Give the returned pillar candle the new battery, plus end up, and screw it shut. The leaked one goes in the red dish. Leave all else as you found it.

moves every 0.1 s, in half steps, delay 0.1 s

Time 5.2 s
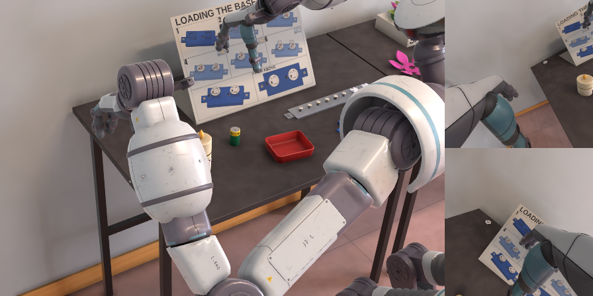C538 R517759676500600500437500577119t521486652i530630654m506630655e625715727 L454748562499600500564500423119t521513652i530370654m506370654e510772471

hold
R498502492500502500500t500502501i500499501m500499500 L501506506503500497500t500499500i500501500m500501500
R493504481500506500500t500506502i500496501m500498500 L505514513506500492500t500499500i500501500
R488508468500510500500t500503501i500497501m500497500 L510526524511500487500
R483510457500512500500t500506501i500499500m500499500 L514536534516500482500t500497501i500502501
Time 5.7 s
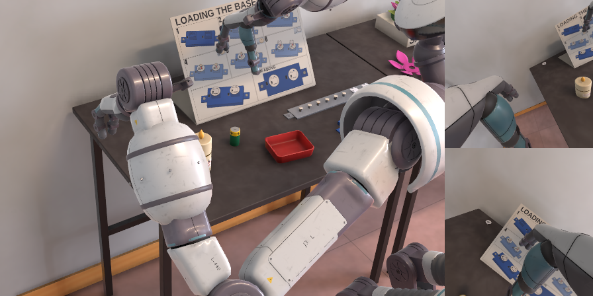C538 R517759674500600499439500579117t521490653i530625655m506629654e623716726 L455749564503600503564500423119t521512652i530372654m506371654e510773471

R481512449500514500500t500512503i500497501m500497501e450474471 L518542539519500477500i500503501m500504500
R481512447502516500500t500502500i500501499m500497500e450440463 L521546542521500474500t500496501m500501500
R483508447502516500500t500501499i500501499m500495500e446440457 L523548544523500474500i500504500m500503500
R483510447500514498500t500497498e452442456 L523550544523500474500i500501500m500501500
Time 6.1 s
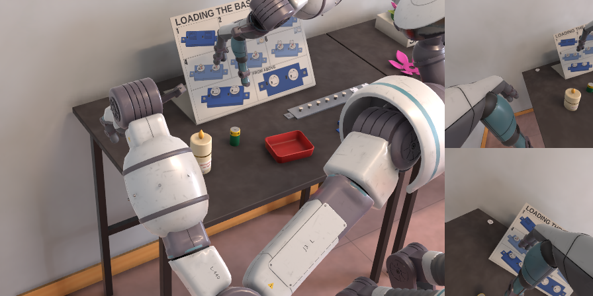C538 R513762663500600500448500586107t521496654i530621656m506626655e613710720 L460759573520597516564500423115t522509653i530375655m506373654e512780472

R481512449500514500500i500499498m500495500e452450454 L521552544523498474500t500491502i500505501m500504500
R481512449500516500500t500500499i500499498m500495500e449460451 L521552546523498474500t500498500i500501500m500502500
R483512447500516500500t500501499i500497498m500495500e449474453 L521552546523500474500t500497500i500504500m500504500
R481510447500516500500t500504500i500501499m500495500e449480451 L521552546523500474500t500501500i500499500m500501500
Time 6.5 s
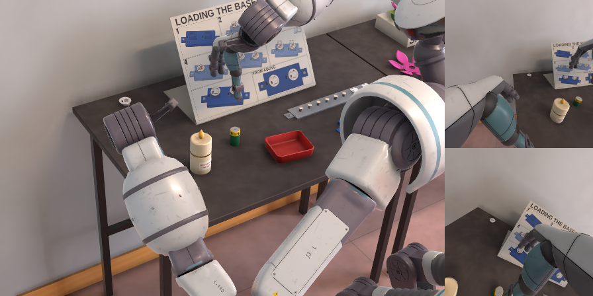C538 R509764651500600500459500591103t521495653i530617655m506620655e602699710 L466769584538587531564500423106t522504654i530379655m506376654e517790474

R481510447500514500500t500505500i500498500m500495500e451482450 L521550546523500474500t500492501i500505501m500504500
R481510449500514500500t500505500i500496500m500495500e451494452 L521552546523500474500t500500499i500500499m500502500
R483512448500516500500t500504500i500496500m500495500e452504454 L521552546523498474500t500499499i500502499m500505500
R481512447500516500500t500505500i500496500m500495500e451508452 L523552546521498474500t500501499i500501499m500505500
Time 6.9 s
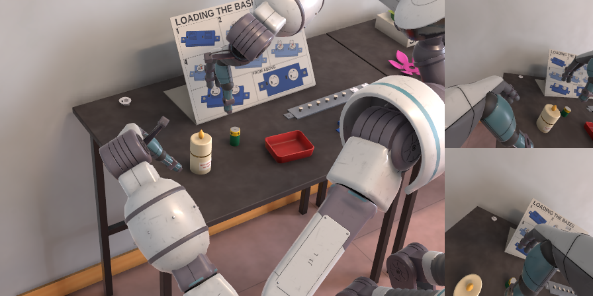C538 R505767640500600500469500595093t522501653i530614655m506614655e591696699 L471780595554571544563500423100t522501654i530382655m506379654e523801479

R481512449500514500500t500504500i500496500m500495500e453510452 L523548544519500477500t500496500i500505500m500505500
R484512450500514500500t500504500i500496500m500495500e458510455 L520544538518500479500t500497500i500502500m500501500
R486508460500512500500t500504500i500496500m500496500 L513534530515498484500t500490501i500507501m500503500
R489506472500508500500t500504500i500496500 L511524520510498489500t499500500i500501500m500502500
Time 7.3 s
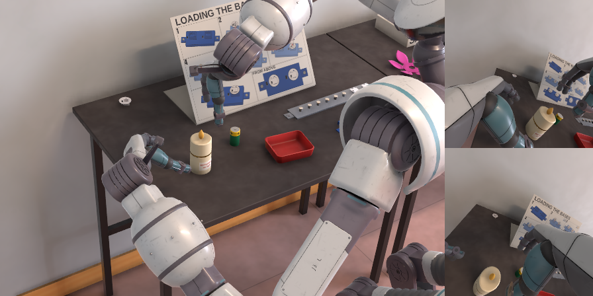C538 R501769629500600500480500598083t522506653i530610655m506608655e581698689 L476789604565555553564499423094t522499653i530385655m506384654e530813485

R496504484500504500500i500498500 L507512513505500495500t500498500i500502500
R499502494t500510500i500494500m500496499 L503504505501500498500t500491500i500506500m500504500
Rt500501500i500499500m500499500 Lt500501500i500500499m500501500
Rt500503500i500498500m500499500 Lt500497500i500503500m500503500
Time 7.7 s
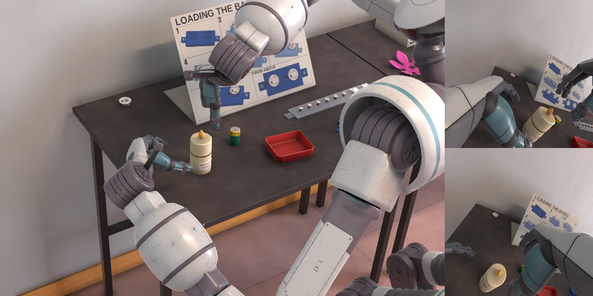C538 R500770626500600500483500599072t522512653i529605655m506604654e577699685 L477791606567550555564500423083t522492654i530390655m506387654e533817488

Rt500498500 Lt500505499i500498500m500501500
R494508491m500501500 L505504503
R481520480m500499500 L512506507i501500500
R473536472t499500500i500499500 L522510513t500499500i501500500
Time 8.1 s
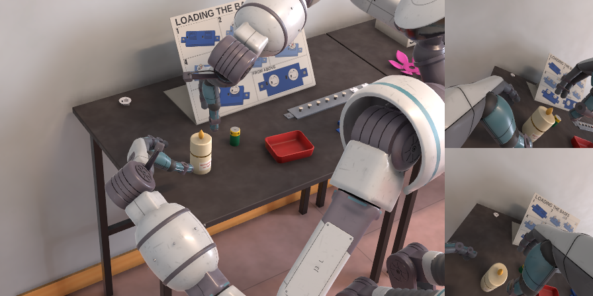C538 R499771624500600500483500599073t522512653i529605655m506605654e577700684 L478792607567550555564500423086t521495653i530389655m506388654e533817488

R472546470i501500500m500499500 L531514519t500493500i500503500m500502500
R480548478t500501500e478526477 L537518524t500497500i499501500
R489548488t500505500i500497500m500499500e483520481 L537518526t500496500i499504500m500505500
R495544495t500501500i500499500 L535520526t500497500i500504500m500505500
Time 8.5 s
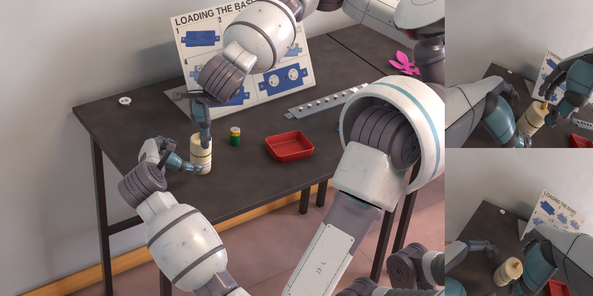C538 R494781619501600500483500599072t521512653i530604655m506604654e571705678 L485795611567550555564500423081t522492653i530391655m506390654e536819488

R498540499t500503500i500498500m500498500e492536500 L533522525t500496500i500504500m500505500
R500526500t500499500m500499500e495536505 L526520521t500495500i500504500m500505500
R500512500 L521516518t500499500i500500499m499500500
R500502500 L515510513t500492500i500505500m500503500
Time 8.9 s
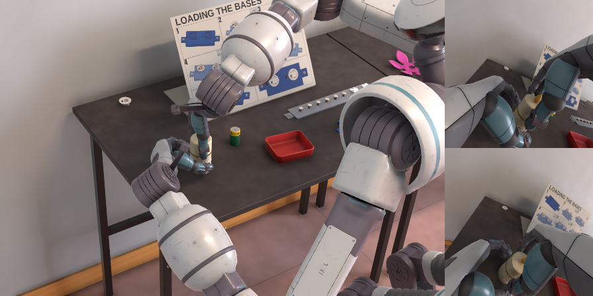C538 R494788619500600500483500599068t521514653i530602655m506603654e569712678 L491800616567550555564499423071t522487653i530396655m506396654e540822489

L512506507t500499500i500501500
L507506504t500499500i500502500m500501500
Lt500490499i500508499m500504499
Lt499500500i500502500m500502500
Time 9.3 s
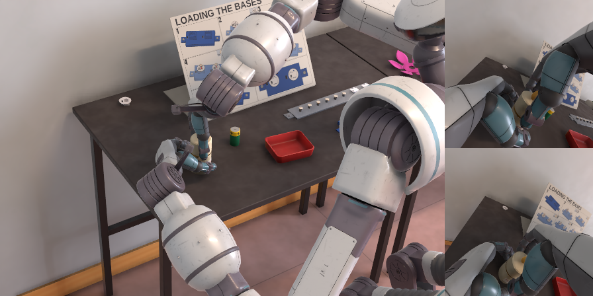C538 R494788618500600500483500599069t521514653i530602655m506603654e569712678 L493801618567550555564500423067t522485653i530398654m506398654e541823489

Lt500495500i500503500m500503500
Lt501488499i500508500m500506500
Lt500497500i500504500m500503500
Lt500502500i500506500m500505500
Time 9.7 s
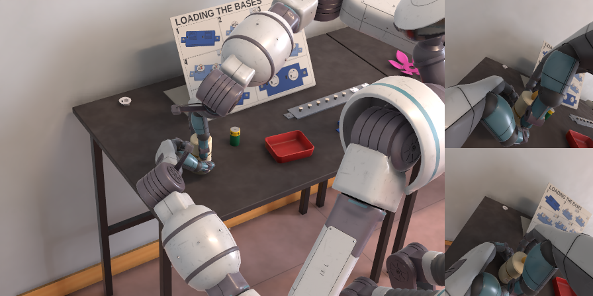C538 R493788619500600500483500599069t521514653i530602655m506603654e569712678 L493801618567550555564500423051t522476653i530405654m506403654e541823489

Lt500502500i500500501m500500501
Lt500490499i500507500m500503500
Lt501478497i500512498m500505499
Lt502472494i500517496m500508497
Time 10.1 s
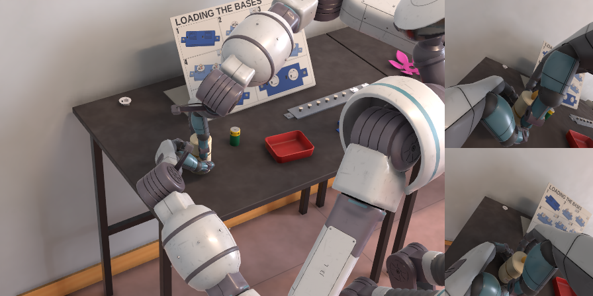C538 R493788619500600500483500599069t521514653i530602655m506603654e569712678 L493801618567550555564500423049t521476653i530407655m506405655e541823489

Lt502475494m500508498
Lt502474494i500519496m500510498
hold
hold
hold
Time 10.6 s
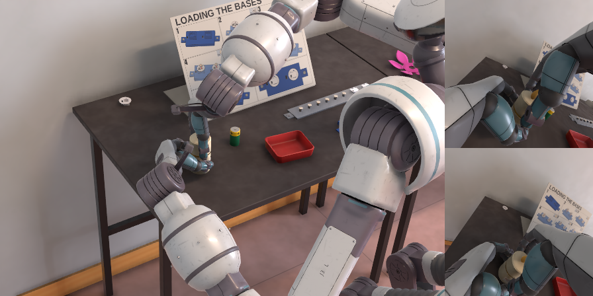C538 R493788619500600500483500599069t521514653i530602655m506603654e569712678 L493801618567550555564500423047t521474653i530408655m506406654e541823489

hold
R499500502t500502500i500498500m500498500
Rt500505500i500495500m500494500
R499500502t500508500i500491500m500491500
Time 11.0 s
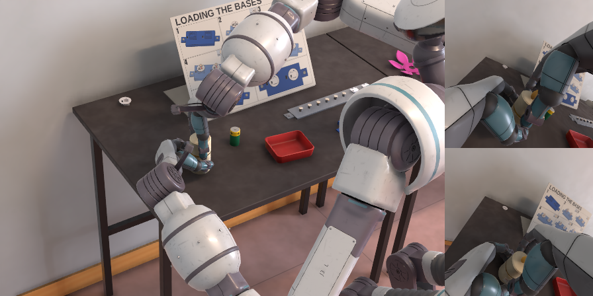C538 R493788619500600500483500599067t521514653i530601655m506602655e569712678 L493801618567550555564500423047t521474653i530408655m506406654e541823489

Rt500511500i500489500m500489500
Rt500511500i500489500m500489500
Rt500509500i500499500m500495500
Rt500502499i500497499m500499499
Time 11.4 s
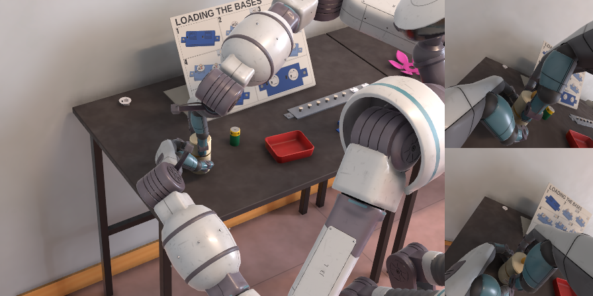C538 R493788619500600500483500599047t521524654i530592655m506591655e569712678 L493801618567550555564500423047t521474653i530408655m506406654e541823489

Rt501512497i499490498m500497498
Rt502522494i499483496m500492497
Rt502525494i499482496m500491497
Rt502526494i500480496m500490498
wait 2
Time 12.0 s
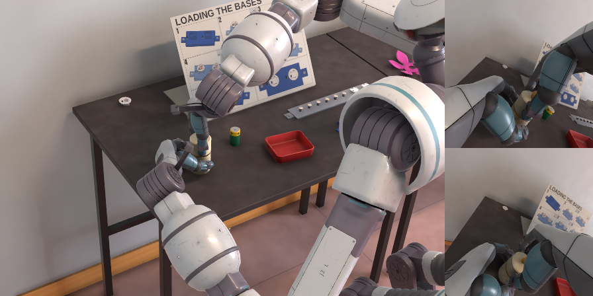C538 R493788619500600500483500599045t521526653i530591655m506590654e569712678 L493801618567550555564500423047t521474653i530408655m506406654e541823489

hold
R500500498500486500500
R501498498500470500500e515512527
R502500500500454500500e522526542
R501500498498438500500e532536556
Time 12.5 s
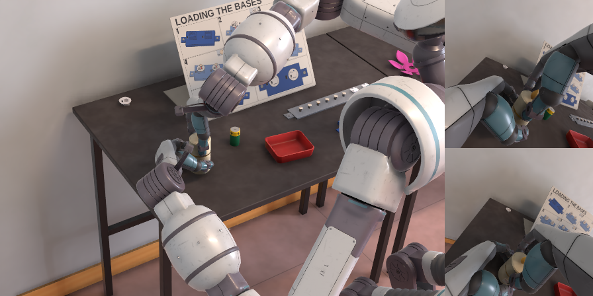C538 R493788619500600501473500596045t524525653i530591655m505589654e571713680 L493801618566550555564500423047t522475653i530408654m506407654e542823489

R503500497498418500500e549532575 Lt501472493i499517496m501508498
R503500497498400500500t497526494
R504500499498392500500e575504587
R506500499498392499500t500519496i499485497m501493498
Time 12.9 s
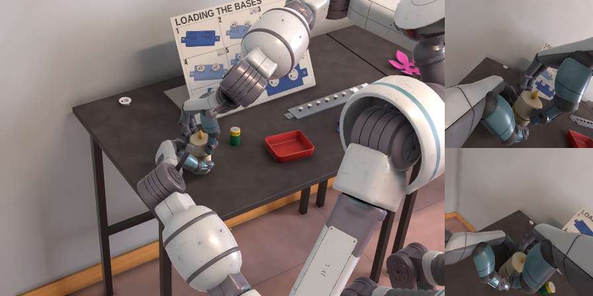C538 R493788619500600501424500565045t522525653i530591655m505590654e580719695 L493801618566550556564500424047t522475653i530409654m506407654e542823489

R506500499496400499500t502506499i500495499m500497499e567510566
R504500499496410499500t503500500i500499500m500499500e558498552
R504500499496420499500i500499500e544492537
R502500500496430499500t500501500m501499500
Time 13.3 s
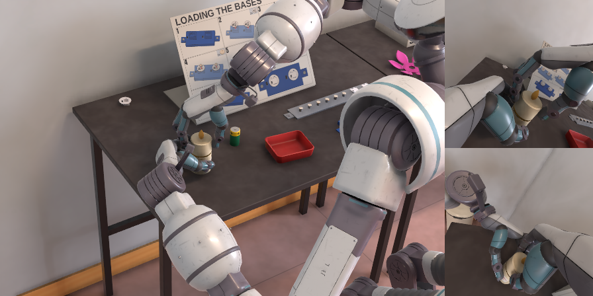C538 R494788619500600502400500496047t521524653i530592655m505591655e594718708 L493801618566550555564500423047t522475653i530409654m506407654e542823489

R502500500496434499500t499506499i499496499m501498499
R502500501496436499500t500511499i499493499m501496499e511526512
R500500502498436499500t501515498i499490498m500494498
R500500500498436499500t502516497i500489498e494562499
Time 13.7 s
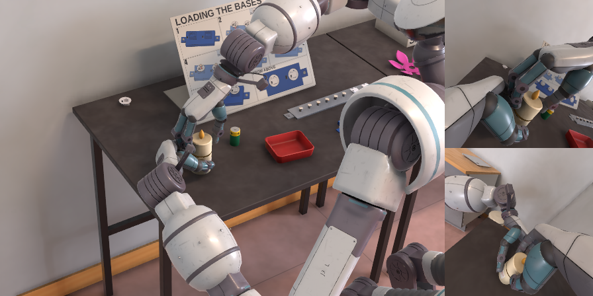C538 R494788619500600501415500447047t520525653i530592655m506592655e598721712 L493801618566550555564500423047t522475653i530409654m506407654e542823489

R500500500498436499500t502514497i500490498e486600491
R500500502500440500500t501507499i500496499m501497499e482598484
R500500502500446500500t500500501i500501500m501500500
R500498498500462500500t500499500m500501500
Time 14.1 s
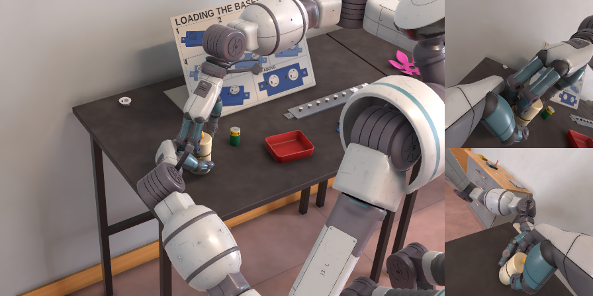C538 R494788619500600500448500415046t520525653i530591655m505591654e596738711 L493801618566550555564500423047t522475653i530409654m506407654e542823489

R500500498501480498500i500501500m500502500
R502502500501506498500t500500499i500502500
R500502500502538500500t500499500i500503500m500502500
R500500500500558500500t501496500i500506500m500505500e526458524
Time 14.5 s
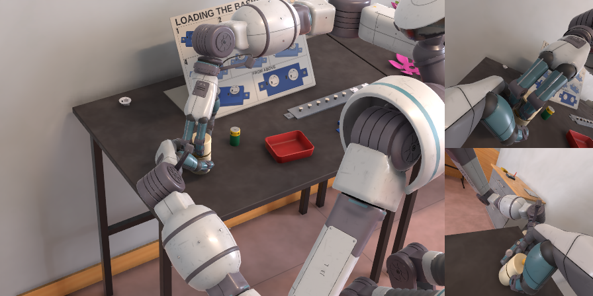C538 R494788619500600500461500408050t520522653i530593655m505593654e593742708 L493801618567550555564500423047t522475653i530409654m506407654e541823489

R501498498500566502500t501493500i500506500m500506500
R501500498500568502500e518466516
R500502498500568502500t500497500e510514508
R498500500500572502500e500522500
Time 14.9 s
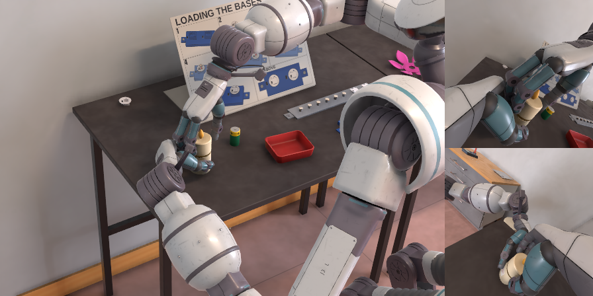C538 R495788619501600500424501435062t521517653i530599655m505599655e598733713 L493801618567550555564500423047t522475653i530409654m506407654e542823489

R498498500500574502500
R498498499500576502500
R496500499502582501500m500501500e464486470
R496502499502588500500
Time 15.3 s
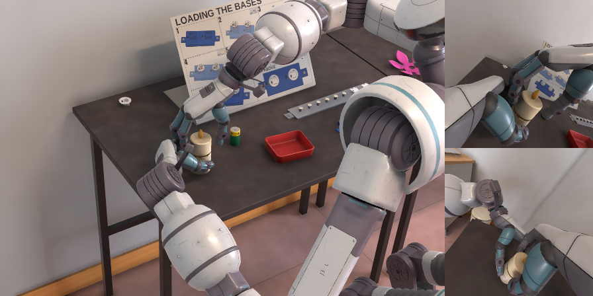C538 R494788619500600499401500484063t521516653i530599655m506599654e596736711 L493801618567550555564499423047t522475653i530409654m506407654e541823489

R496500501502596500500e436486441
R498500500504604501500
R496498501504608501500e422500416
R496500499504608499500e425476411
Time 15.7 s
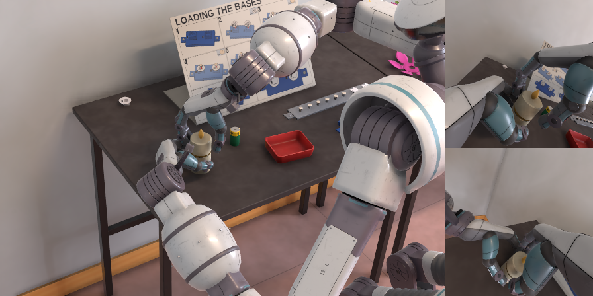C538 R494788619500600498415501553064t521516653i530599655m506600654e584734700 L493801618567550555564500423047t522475653i530409654m506407654e541823489

R498500500504608499500e430426406
R498498500506606499500t501501500i500499500m500499500e438416406
R499496502506592499500t501505500i500495500m500495500e452448419
R498498500503570497500m500492500e470468444
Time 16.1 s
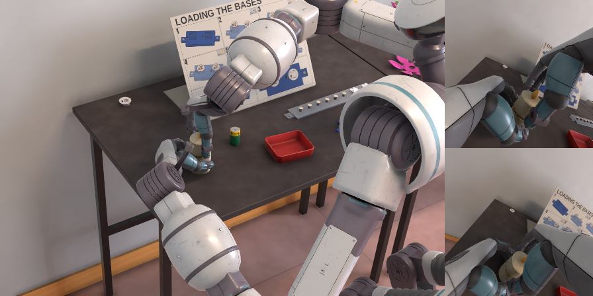C538 R494788619499600499479501598063t521516653i530599655m506600654e570724682 L493801618567550555564500423047t522475653i530408654m506407654e541823489

R499500502501540498500t500505500i500495500m500495500e483474465
Rt500504500i500495500m500495500
Rt500504500i500495500m500496500
R502500500i500499500
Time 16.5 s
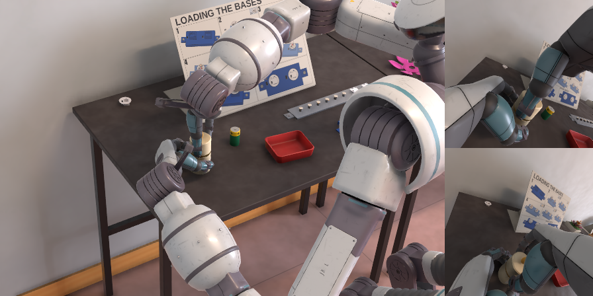C538 R493788619500600500512500599052t522521653i530594655m506593654e566719674 L493801618567550555564500423047t522475653i530409654m506407654e542823489

R500500500500498500500t500501500i500498500m500499500
R500500498500478500500t500511499i500492499m500497499
R501500498500452500500t501521496i499485497m500494498
R502500500500424500500t501523495i499483497m501492498e535468551
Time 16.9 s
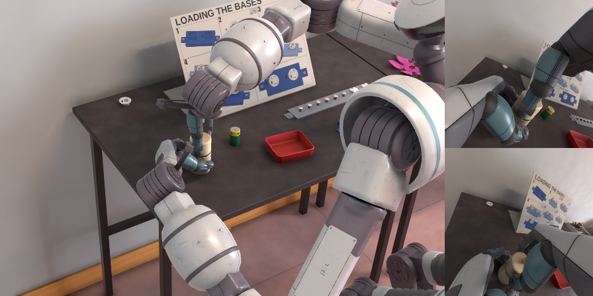C538 R493788619500600500506500600048t522523653i530592655m505591655e567719675 L493801618567550555564500423047t522475653i530409654m506407654e542823489

R502500500498402500500m501491498e549490575
R504500499498394500500t500518496i500485497m501492498e559526591
R504500499498394500500t500515497i500487497m500493498e566548595
R504500499498394500500t500513498i500489498m500494499
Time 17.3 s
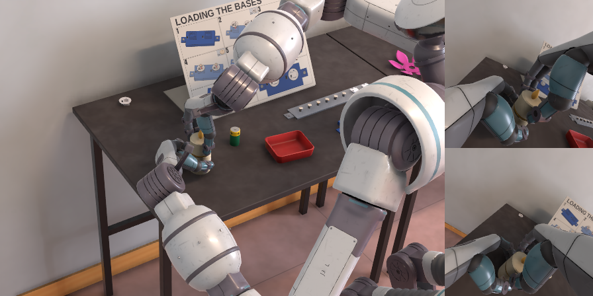C538 R494788619500600501443500582045t522525653i530592655m506590654e576717689 L493801618567550555564500423047t522475653i530409654m506407654e542823489

R504500499498392500500t500512498m500495499
R504500499496398501500i499490498e571520571
R504500499496408499500t500511499
R502500500496416499500t500510499i500491499e547514542
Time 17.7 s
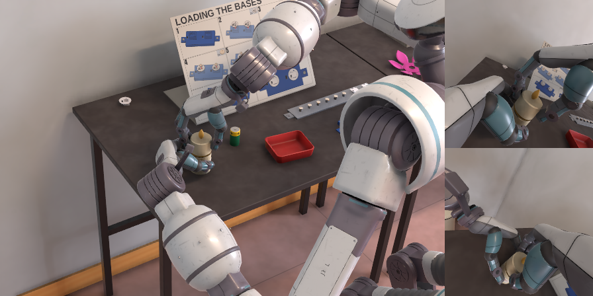C538 R494788619500600502402500518046t522525653i530592655m505590654e590723706 L493801618566550555564500423047t522475653i530409654m506407654e542823489

R502500500496422499500m501495499
R502500500496428499500
R502500500496432499500t500508499i500492499m501496499
R502500501498434499500i499493499
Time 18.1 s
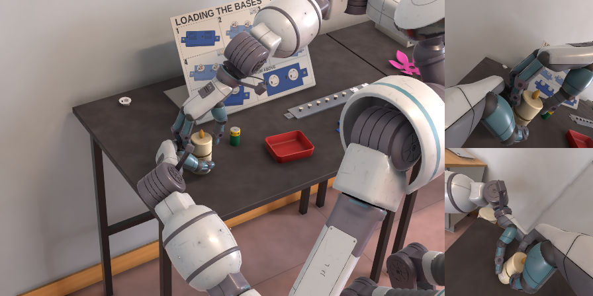C538 R494788619500600501408500460046t521524653i530591655m505590655e598725712 L493801618566550555564500423047t522475653i530409654m506407654e542823489

R500500502498434499500t501507499i499494499m500497499
R500500500498434499500t501506499e484570485
R500500500498438499500t501503500i500497500m500498500e478576478
R500500500500444498500t500501500i501500500m501500500
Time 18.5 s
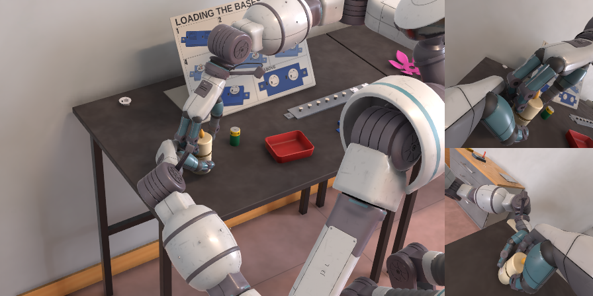C538 R494788619500600500438500421047t521524653i530591655m505590654e597736712 L493801618566550555564500423047t522475653i530409654m506407654e542823489

R500500500500460500500t499500500i501501500m500501500
R500500500502480500500t500499500m500501500
R500500500502508500500i500502500m500501500
R500500500500538500500t500499500i500502500m500502500
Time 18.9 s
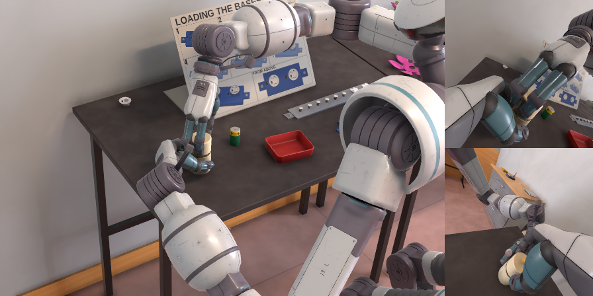C538 R494788619500600500465500406049t520522654i531592655m505592655e593744708 L493801618567550555564500423047t522475653i530409654m506407654e542823489

R500500500500558500500t500495500i500505500m500506500e527462526
R502500500500568500500t501493500i500507500m500508500
R501500498500570500500t501495500e518464516
R500500498500572502500i499503500m500503500
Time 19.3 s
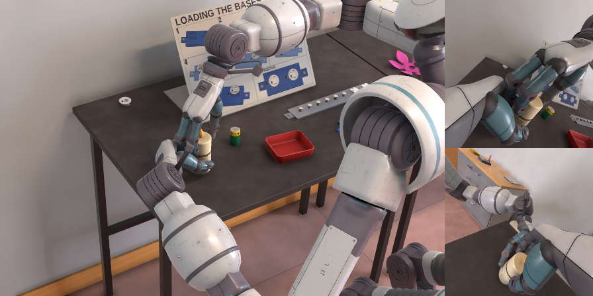C538 R494788619501600500433501426059t520518654i531597655m505597655e597737712 L493801618567550555564500423047t522475653i530409654m506407654e541823489

R498500500500572502500
R500498500500570502500
R500500498500574502500
R498502500502582501500
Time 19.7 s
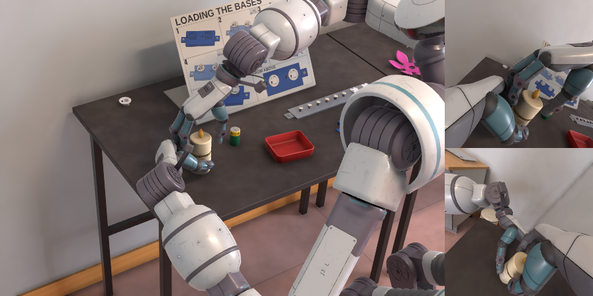C538 R494787619501600500404501470064t521516654i530600655m506599655e597732712 L493801618567550555564499423047t522475653i530409654m506407654e541823489

R498500499502588501500e451488458
R496500499502596501500
R496500499502604500500e427490427
R496498499504608499500
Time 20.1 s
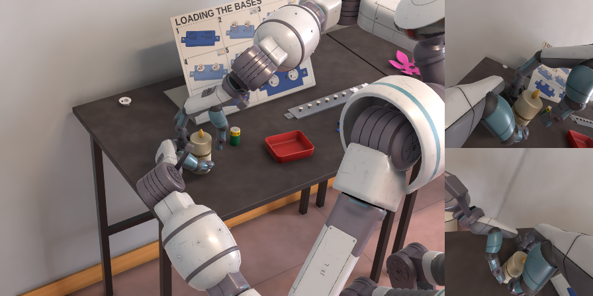C538 R494788619500600499406500535064t521516654i530600655m505600655e588731704 L493801618567550555564500423047t522475653i530409654m506407654e541823489

R498498499504610499500e422488406
R500500498504610499500e430456406
R498498500505606497500t500502500i500498500m500498500e438440406 Lt503471492i499516497m500507499
R498498500503588497500t500506500i500495500m500495500e455458424
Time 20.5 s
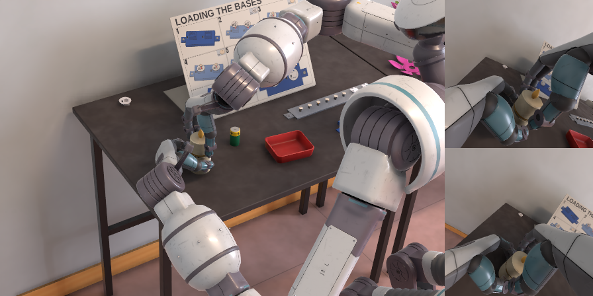C538 R494788619499600498462502592064t521516654i530600655m505600655e573727687 L493801618567550555564500423047t522475653i530409654m506407654e541823489

R498498500504566499500m500495500e470468444
R499500502502538500500t500505500i500495500m500494500e483470465
R500500500t500504500i500494500m500494500
Rt500504500i500494500
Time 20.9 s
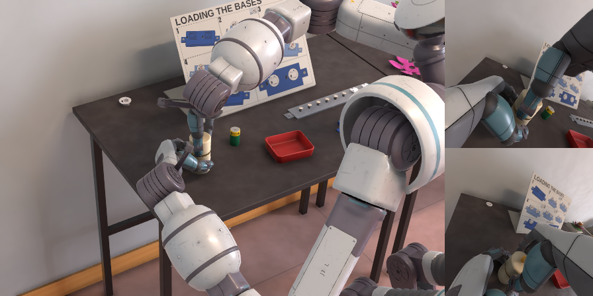C538 R493788619499600500512500599054t521521654i530595655m505594655e566719675 L493801618567550555564500423047t522474653i530407655m506406655e542823489

Rt500504500i500499500
R500500500501496498500t500507499i500494499m501498499
R500500498500476498500t501516497i500489498m501495498
R500500498500448500500t501519496i500486497m501494498
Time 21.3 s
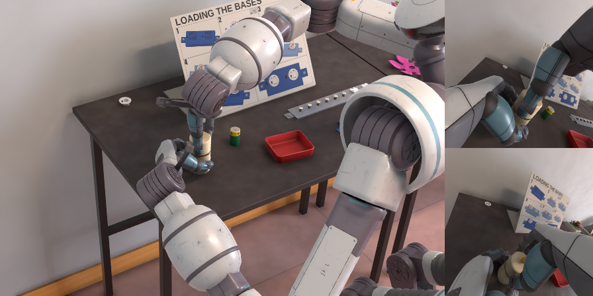C538 R493788619500600500511500599048t522524654i530593655m505591655e566719674 L493801618566550555564500423047t522474653i530407655m506406655e542823489

R502500500500420500500t501515497i500487498e535468551
R504500499498402500500t501512498i500489498m500495499e549498577
R503500497498396499500t501511498i500490498m500496499e559534593
R503500497498394500500t500509498i500491498e566552595
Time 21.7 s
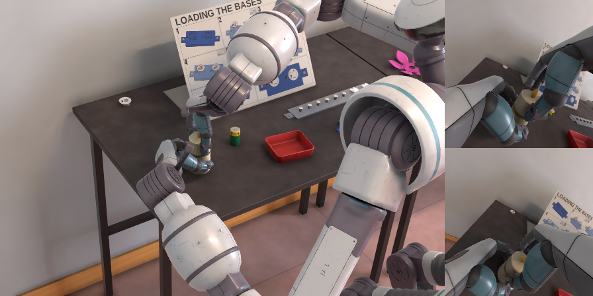C538 R494788619500600501458500591046t522525653i530593655m506591654e573715685 L493801618566550555564500423047t522474653i530407655m506406655e542823489

R503500497496394501500
R503500497496394499500e576518583
R503500497496400501500t501511498i499489498
R503500497496408501500t502513498i499488498m500494499e561516557
